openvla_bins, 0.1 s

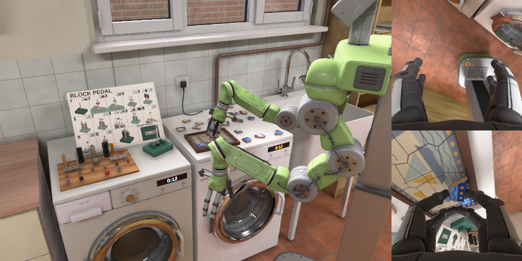R 78 23 1551, -35 88 31, 2 34 -94, 26, tips 18 -21 146, 18 21 146, -18 6 142, -18 -6 142. L 92 296 1213, 1 90 43, 55 -36 75, 126, tips 18 74 147, 18 -74 147, -18 -74 147, -18 74 147. Base. Camera 1603, -1 -90 -43

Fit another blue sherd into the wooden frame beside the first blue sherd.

121 132 123 127 106 118 23 128 128 128 128 128 128 128 128 128 128 128 128 128 128 128 128 128 128 255 128 128 128 128 128 128 128 128 128 128 128 128 128 128 128
